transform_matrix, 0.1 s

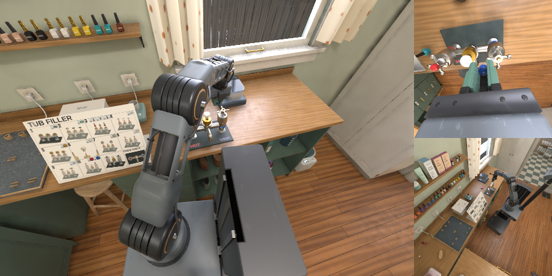R -166 -524 231, 4 -16 -99, -97 -22 -1, 18. Base. Head -95 52. Camera -67 91 739, -5 -61 -79, -100 9 0
matrix: 0.218 -0.975 0.045 -0.166 -0.962 -0.223 -0.159 -0.524 0.165 -0.009 -0.986 0.231; gripper: 0.018
base: 0.000 0.000 0.000
head: -1.657 0.906

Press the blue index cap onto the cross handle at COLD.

matrix: 0.227 -0.973 0.038 -0.194 -0.960 -0.230 -0.159 -0.527 0.163 0.000 -0.987 0.219; gripper: 0.000
head: -1.654 0.907
